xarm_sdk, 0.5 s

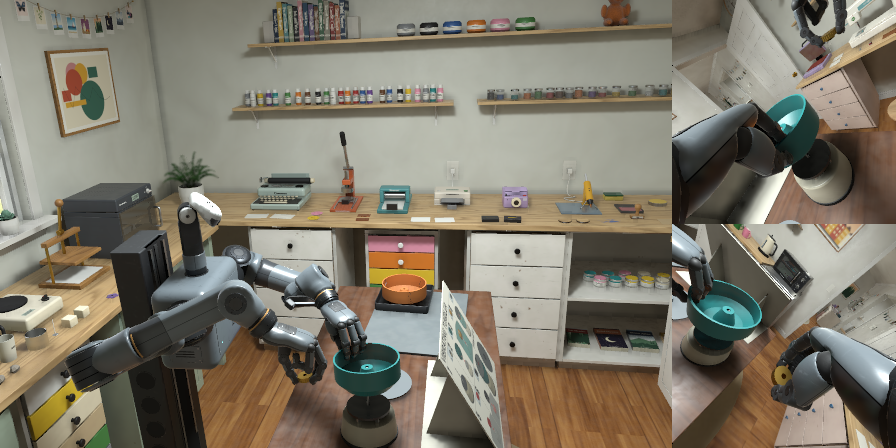R 439 -461 266, 13 -6 -99, 99 12 12, 22, tips 16 26 123, 25 66 124, 6 64 124, -14 43 56. L 495 -231 184, 26 -27 -93, -62 69 -38, 0, tips 16 -40 122, 24 -53 124, 6 -53 124, -14 -60 120. Base. Camera 689 -1487 943, -15 94 -31, 99 15 -5
right.set_servo_cartesian([438.5, -460.6, 265.7, 173.2, 4.3, 96.1])
right.set_gripper_position(196)
right.move_thumb(16.1, 26.0, 123.4)
right.move_index(25.2, 65.6, 124.2)
right.move_middle(5.6, 63.6, 124.3)
right.move_ring(-13.6, 43.1, 56.0)
left.set_servo_cartesian([495.2, -230.9, 183.5, -157.7, 0.5, -137.7])
left.set_gripper_position(0)
left.move_thumb(16.3, -39.8, 122.4)
left.move_index(24.0, -52.8, 123.7)
left.move_middle(5.6, -53.2, 124.4)
left.move_ring(-13.8, -60.2, 120.3)
base.move(0.0, 0.0, 0.0)

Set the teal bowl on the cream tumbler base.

right.set_servo_cartesian([439.9, -460.3, 265.4, 173.3, 4.3, 96.1])
right.set_gripper_position(67)
right.move_thumb(20.1, 42.0, 119.4)
right.move_index(24.2, 54.7, 120.7)
right.move_middle(5.6, 57.6, 122.2)
right.move_ring(-13.5, 43.1, 56.0)
left.set_servo_cartesian([496.7, -229.2, 165.1, -158.4, 0.4, -137.3])
left.move_thumb(23.3, -79.0, 98.4)
left.move_index(22.1, -30.7, 111.0)
left.move_middle(5.6, -40.3, 117.3)
left.move_ring(-13.8, -55.2, 119.2)
base.move(-0.1, 0.0, 0.0)
